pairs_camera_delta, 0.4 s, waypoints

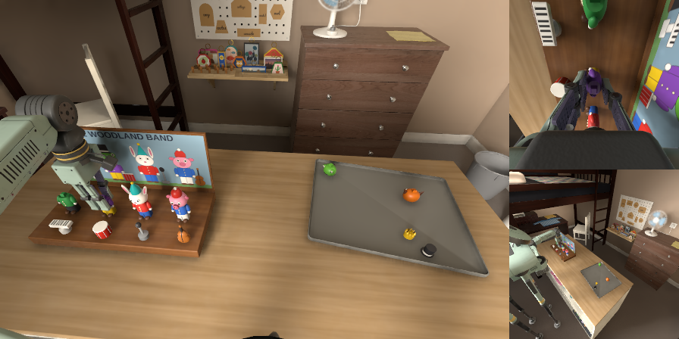R -389 76 627, 0 74 67, 8 -67 74, 24. Base. Head 5 42. Camera 1351, 0 -74 -67

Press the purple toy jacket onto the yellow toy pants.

position x=-1 y=-2 z=-2 rotation rx=+0.0 ry=+0.3 rz=+0.3 grip=+15 | base forward=+0 left=+0 turn_left=+0.0 | head pan=+0.1 tilt=+0.0
